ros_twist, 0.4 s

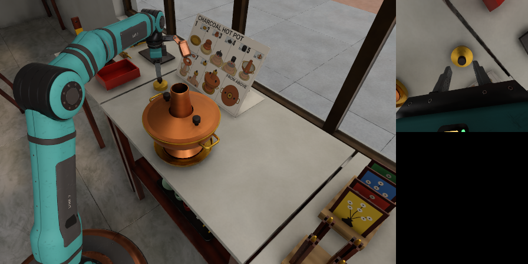R 799 342 891, 0 0 -100, 64 77 0, 50. Camera 176 -476 1545, 51 47 -72, 68 -74 -1

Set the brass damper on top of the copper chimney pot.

twist: {linear: {x: -0.002, y: -0.001, z: -0.073}, angular: {x: 0.00, y: 0.00, z: 0.00}}
gripper: {position: 0.050}
